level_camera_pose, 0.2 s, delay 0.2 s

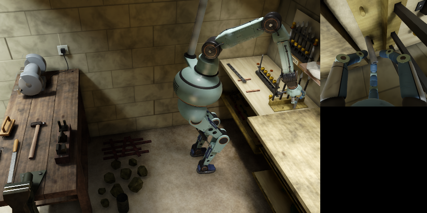R 902 1177 1578, 49 84 24, 43 -47 77, 33, tips 0 -25 147, 21 12 146, -21 12 147. Base. Camera 1963, 0 62 79, 100 0 0
R725794645549584524543453577033t500500500i500500500m500500500 B500500500

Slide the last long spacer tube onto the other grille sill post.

R726794644549584524543453577023t500506500i496498501m504497500
